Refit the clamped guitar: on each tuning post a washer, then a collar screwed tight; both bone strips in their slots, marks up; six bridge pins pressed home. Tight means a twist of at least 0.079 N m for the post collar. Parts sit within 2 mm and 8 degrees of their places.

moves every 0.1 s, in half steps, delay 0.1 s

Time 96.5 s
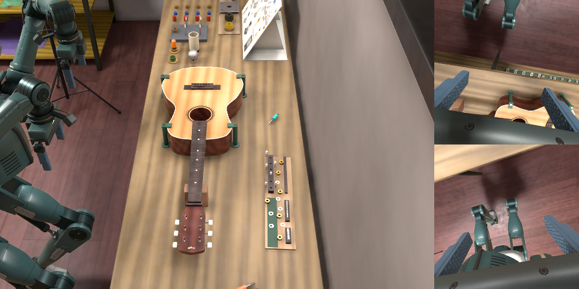C544 R382754503499600500491500400110e339717444 L385743579500600499508501600110e348715638

hold
B501500497
B504500490
B508499480
B512499470
B516498461
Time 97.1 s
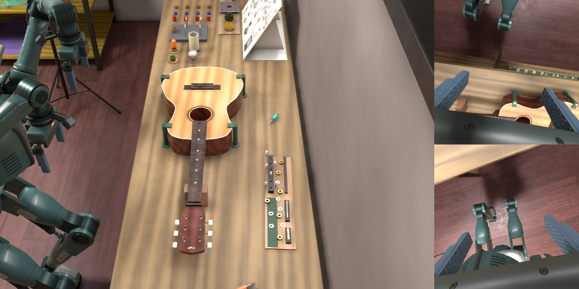C544 R383754499499600500487500401110e337717443 L388743576500600499512501599110e352715637

B520498452
B523497444
B526497436
B529496430
B530496426
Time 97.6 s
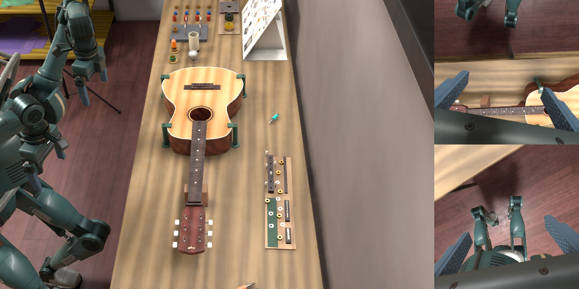C544 R384754481499600500468500405110e329717436 L404743555500600499531501595110e379715624

B532496422
B533496419
B533495418
B533495417
B533495420
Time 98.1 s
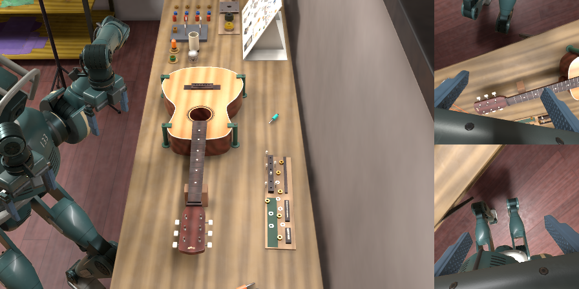C544 R380754458499600500444500417110e313717429 L419743524500600499555501583110e415715594

B532495421
B531496424
B528496430
B526497436
B524497442
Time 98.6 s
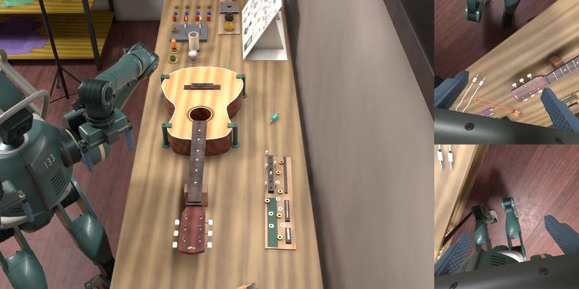C544 R367754434500600501421500438110e296717426 L425743485499600499578501563110e440715556

B520498451
B516498459
B513499468
B509499478
B505500489
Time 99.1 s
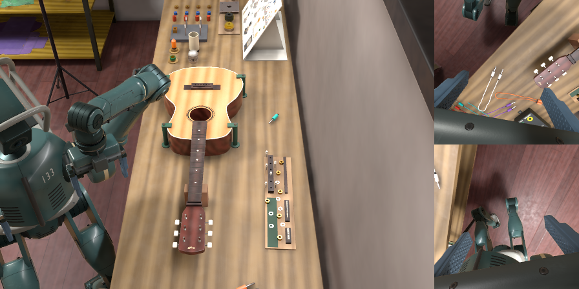C544 R358754424500600501413500451110e286717427 L423743466499600499586501550110e450715530

hold
hold
hold
hold
L517508506501486498460e514512504
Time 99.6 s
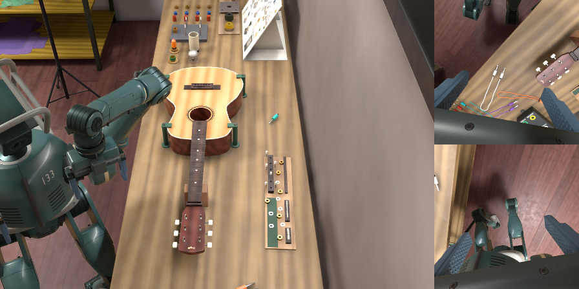C544 R357754423500600501412500452110e285717427 L423743463499600499587501549110e451715527

L538518515501468498460e529522514
L565532525500446500460e542536530
L581540534500430500460e549546542
L590546537500422500460e554560542
L593546537501420498460e548560543
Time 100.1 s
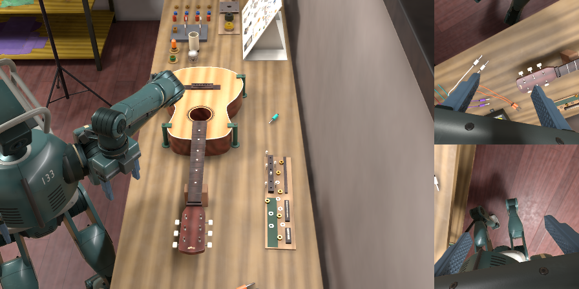C544 R357754423500600501412500452110e285717427 L435749468500600500565500576079e459722532

L591546536501420498460e543564540
L589544536498420499461e538564541
L593546537498418499500e535570537
L593544537501418498500e528564537
L593544537501420498500e515550539
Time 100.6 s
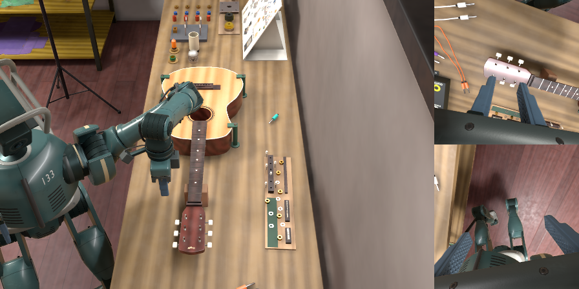C544 R357754423500600501412500452110e285718427 L459761478500600499495501600034e471740544

L593546537501420498500e509544542
L592546539499420497500e505542539
L590544537499420497500e505542532
L590544537499420497500e505540525
L593546537500420500500e505538518
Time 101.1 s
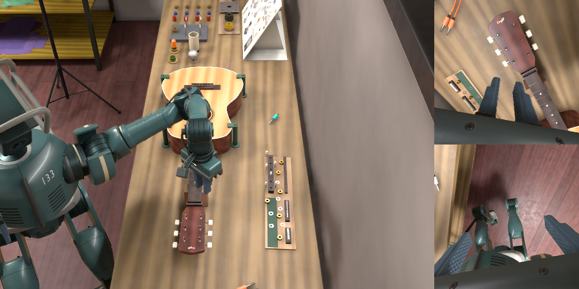C544 R357754423500600501412500452110e285717427 L486775488500600500424500565022e474752553

L593546537498420499500e506540513
L593546537499420497500e508540505
L591544536501420498500e509542501
L593544537501420498500e509532494
L593546537499420497500e506522494
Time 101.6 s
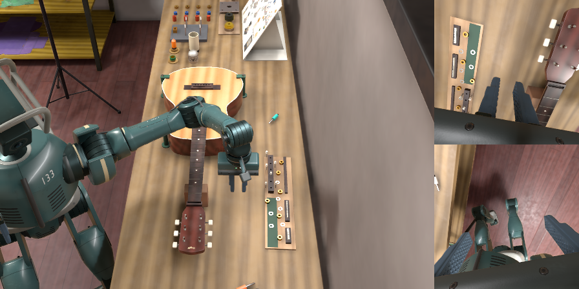C544 R357754423500600501412500452110e285717427 L508786497499600500400499504022e476763556

L592544534499420497500e504512491
L585542531499426497500
L573540526499436497500
L551532517499454497500
L529524510501470498500
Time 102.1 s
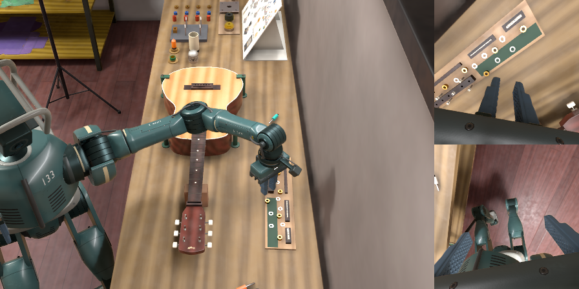C544 R357754423500600501412500452110e285718427 L532799507499600500423499436022e477766553

L513512502501486498500
hold
L501498498498500499500
hold
L501502498
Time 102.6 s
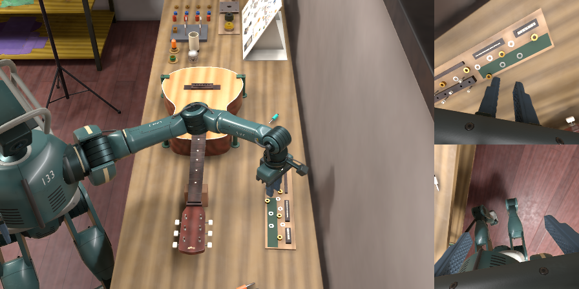C544 R357754423500600501412500452110e285718427 L535801508500600500430500428022e478766552

L500514493
L498528484
L496550476
L497566467
L497568467
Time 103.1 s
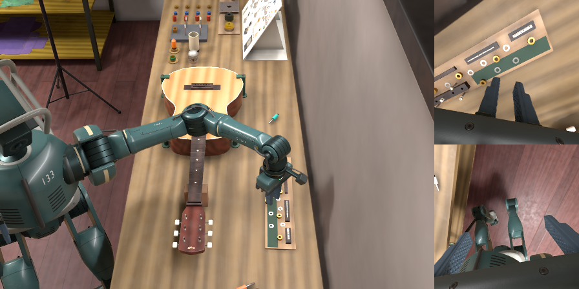C544 R357754423500600501412500452110e285718427 L534809504500600500430500428022e478767551

L497558472
L498542482
L499528490
L499514494
hold
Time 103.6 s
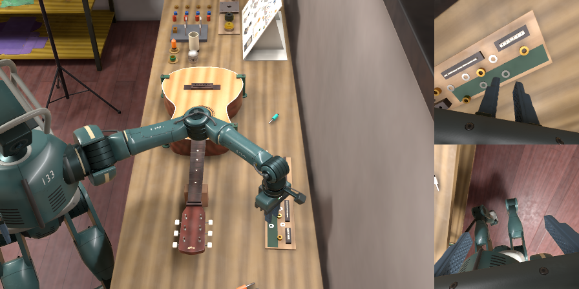C544 R357754423500600501412500452110e285718427 L534821498500600500430500428022e479768549

L500500500
hold
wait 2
L502516501498500499500
L505532503
L502542504497500501500
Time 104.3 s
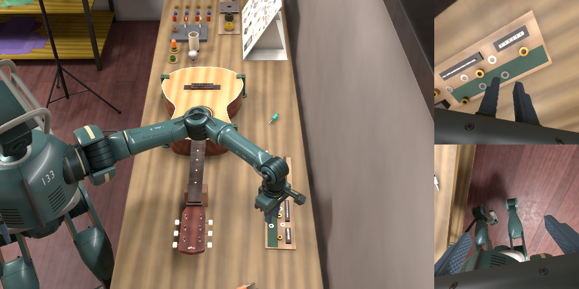C544 R357754423500600501412500452110e285718427 L534822498500600499430500428022e479769549

L502540501
L500532500
L500524500
L498518499e499510504
L500518500e501514503
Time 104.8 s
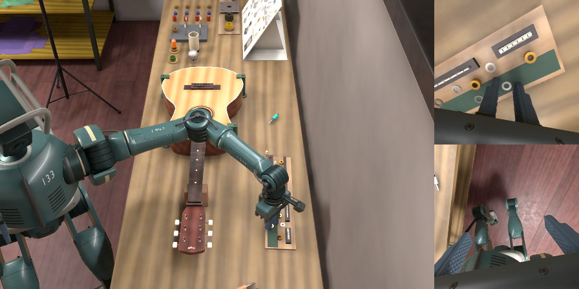C544 R357754423500600501412500452110e285718427 L535831498500600498430499428022e479771550

hold
L499520502
hold
hold
L499520502502502501489
hold
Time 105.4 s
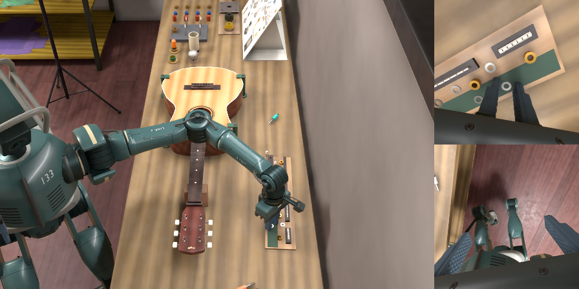C544 R357754423500600501412500452110e285717427 L535831498500600498430499428021e479772550

L499520502500500500500
hold
hold
L502520504502500501497
L502520504502500501497
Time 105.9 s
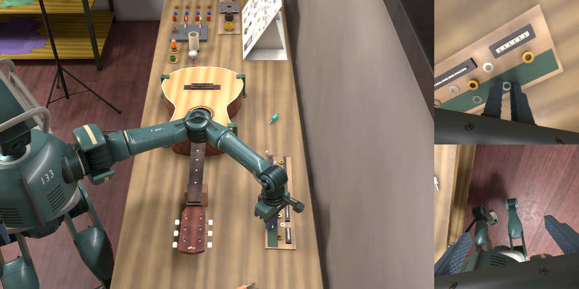C544 R357754423500600501412500452110e285717427 L534831498501600498430499429013e479773550

L502520504500500500497
L502520504500500500497
L502508504502500501497
L501490506504500501497
L499458504503500499497
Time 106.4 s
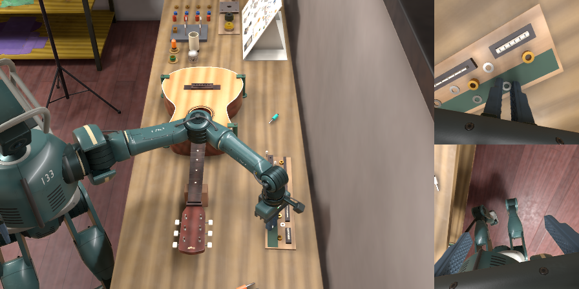C544 R357754423500600501412500452110e285717427 L534831498500600499430499429013e479772549

L496418499501500498497
L474410495500498500497
L442426491500498500497
L417444489500500500497
L406454486500500500497
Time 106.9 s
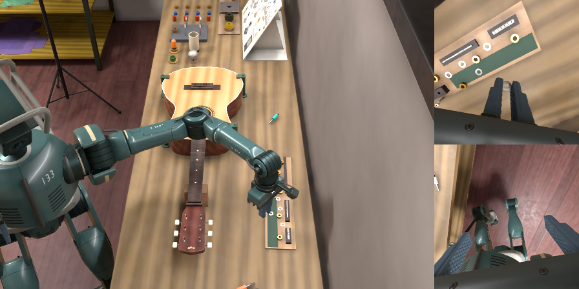C544 R357754423500600501412500452110e285717427 L526813497500600500430500428013e478771552

L400460485500500500497
L400464485500500500497
L400464485499500502497
L399466487501500503497
L402468486501500503497
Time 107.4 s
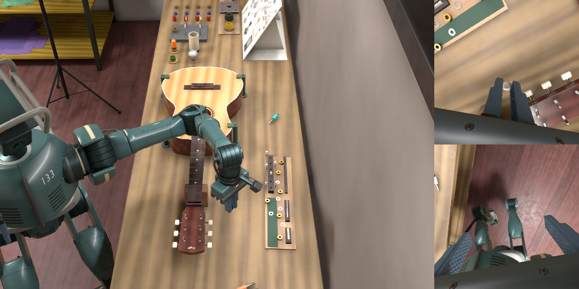C544 R357754423500600501412500452110e285717427 L503804494501600499430501429013e476774560

L409474486501500503497
L428484489499500502497
L451496492499500502497
L472504496501500503497
L488504497
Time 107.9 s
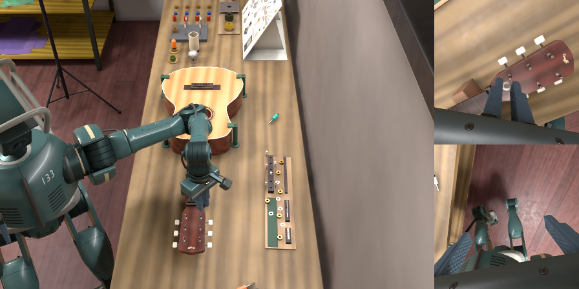C544 R357754423500600501412500452110e285717427 L481798491501600499430500429013e476774560

hold
hold
hold
L498512499500500500497
L498524499500500500497
L498526499
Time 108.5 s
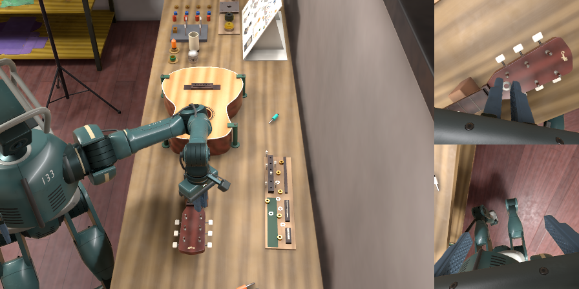C544 R357754423500600501412500452110e285717427 L481799491500600500430500429013e476774560

L500522500
hold
L500504500
hold
hold
L501510498500500500497
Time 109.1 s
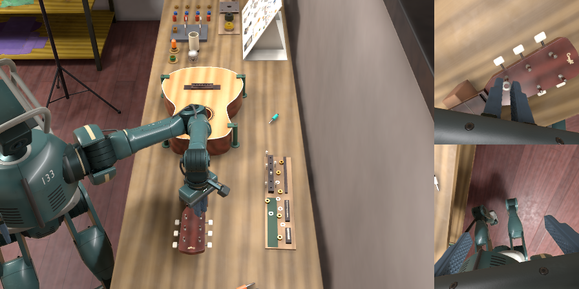C544 R357754423500600501412500452110e285717427 L480804491500600500430500429013e475775561

L501518498500500500497
L500524500
L500524500
L500522500
L500520500
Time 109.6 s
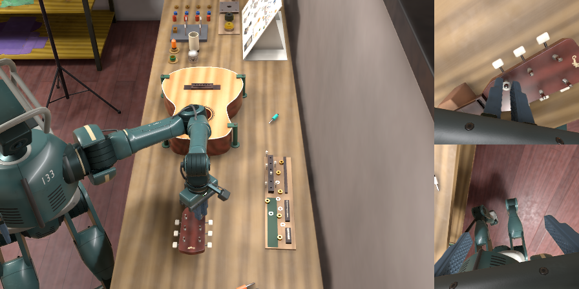C544 R357754423500600501412500452110e285717427 L481808491500600500430500429013e475776562

L500514500
hold
hold
L500500500500500500510
L500500500500500500507
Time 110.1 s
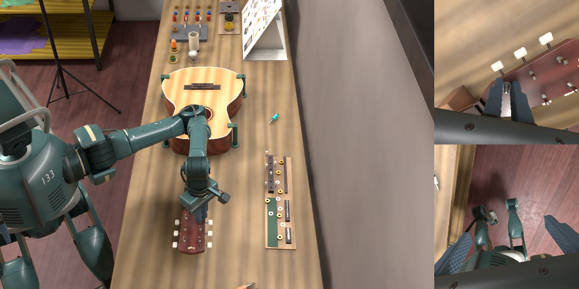C544 R357754423500600501412500452110e285717427 L481811491500600500430500429013e475776562

hold
hold
L500496500
L501482498
L506466502
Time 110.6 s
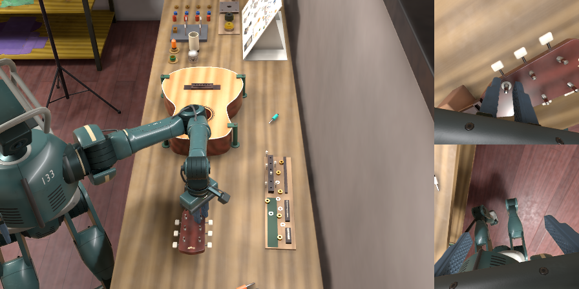C544 R357754423500600501412500452110e285717427 L481811491500600500430500429020e475776562

L527460510
L553466521
L577490529
L589514532
L591528533
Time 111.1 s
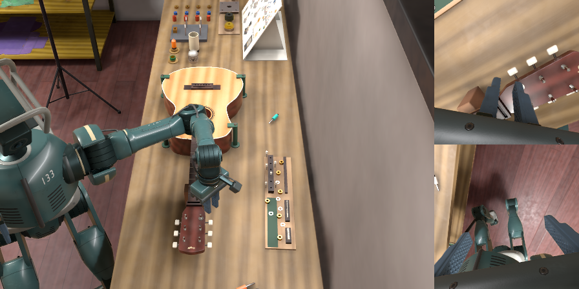C544 R357754423500600501412500452110e285717427 L488803493500600500430500429020e475776562

L590532535501500498500
L591534536
L591534533
L589536532
L589536532
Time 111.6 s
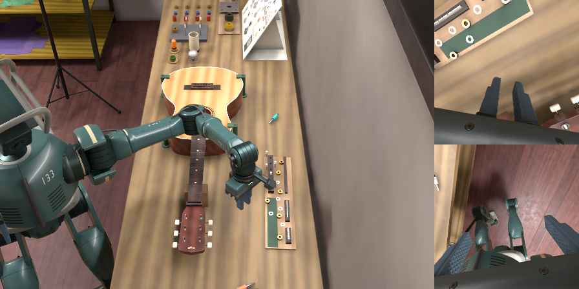C544 R357754423500600501412500452110e285717427 L515811503500600500430499429020e474777563

L580536531
L567534525
L547528516
L528522509
L512512503
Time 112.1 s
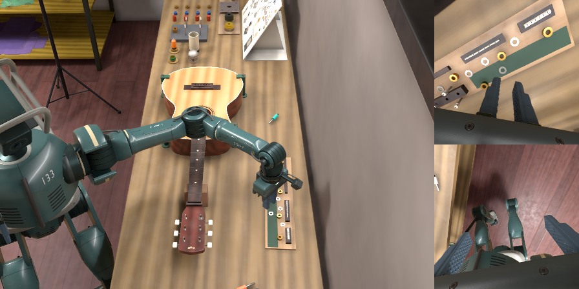C544 R357754423500600501412500452110e285717427 L534820510500600500430500429020e477775558

hold
hold
L500500500
L500504500
L500516500
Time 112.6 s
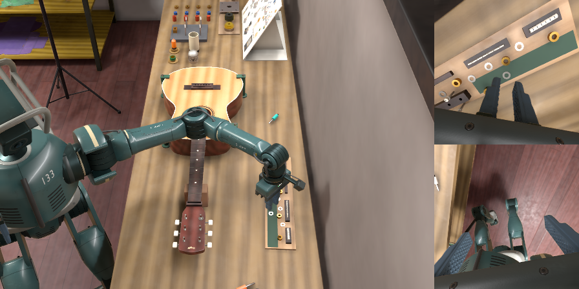C544 R357754423500600501412500452110e285717427 L535821511501600500430500429020e477775557

L500530500497500501500
L499540502
L499542502
L500534500
L500524500
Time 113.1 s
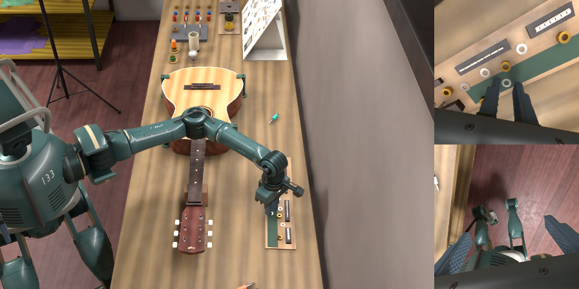C544 R357754423500600501412500452110e285717427 L535830511500600499430499428020e476776558

L500518500
L500516500
L500518500
hold
hold
L500518500502500501490
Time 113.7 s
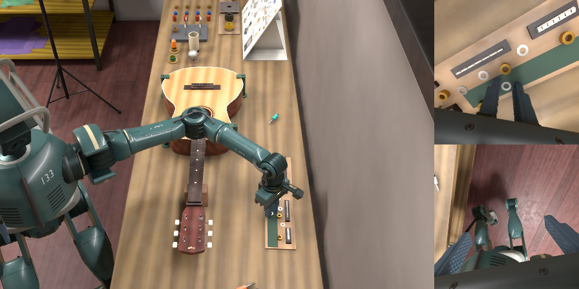C544 R357754423500600501412500452110e285717427 L535832511501600498430499428020e476776558

hold
hold
L501518503
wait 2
L501498503503500499500
L499476502
L489440498
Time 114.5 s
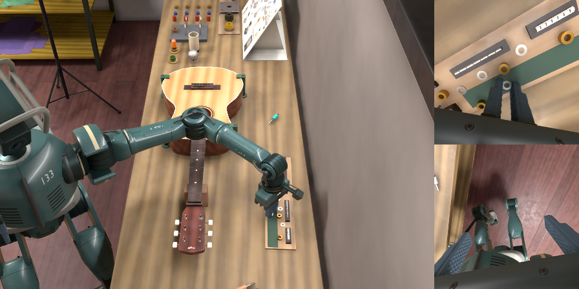C544 R357754423500600501412500452110e285717427 L535831511500600499430500429013e477776558

L474418492
L447426482
L423444476
L408456473
L403462470
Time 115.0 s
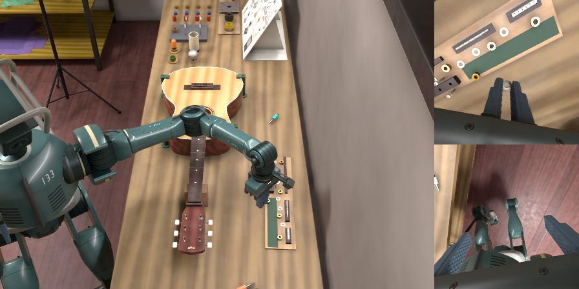C544 R357754423500600501412500452110e285717427 L525815508501600500430500429013e475776562

L404466468
L404468468
L401470469
L401472469
L399480468
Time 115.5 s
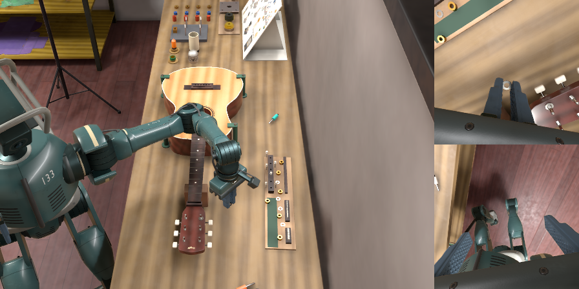C544 R357754423500600501412500452110e285717427 L499806500501600500430501429013e473777565

L398486467
L407494470
L419500474
L441506481
L463510488499500502500
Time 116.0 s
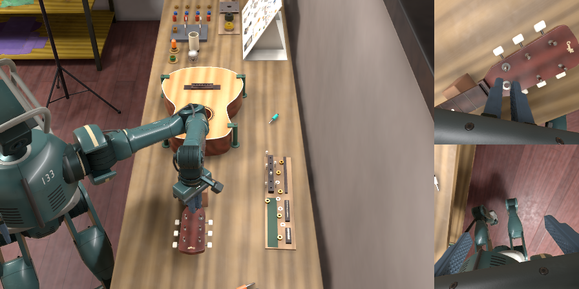C544 R357754423500600501412500452110e285717427 L475802492501600500430501429013e475775561

L482510495
hold
hold
hold
L500508500
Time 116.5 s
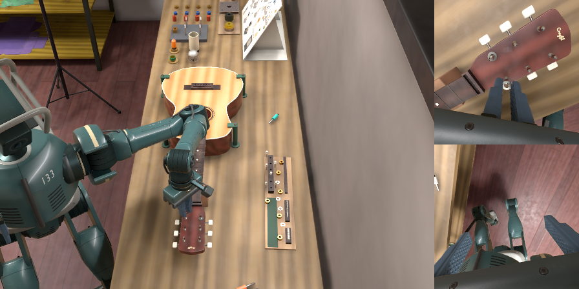C544 R357754423500600501412500452110e285717427 L470804491500600500430500429013e475775561

L499516502
L499522502
L499524502
L499524502
L500522500
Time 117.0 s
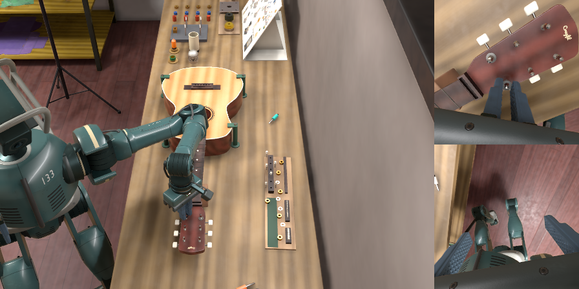C544 R357754423500600501412500452110e285717427 L469809491500600500430500429013e475776562

hold
L501504498
hold
hold
L501500498500500500510
L501500498500500500508
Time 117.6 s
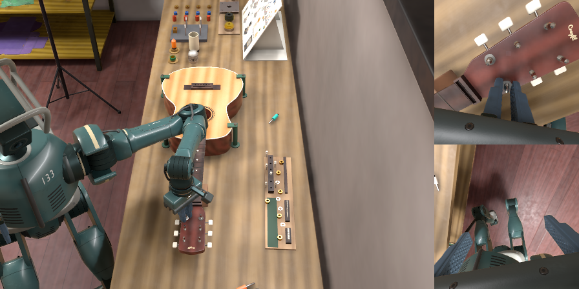C544 R357754423500600501412500452110e285717427 L469811491500600500430500429013e474776563

L500500500
hold
L500488500
L500468500
L518456502500506500500
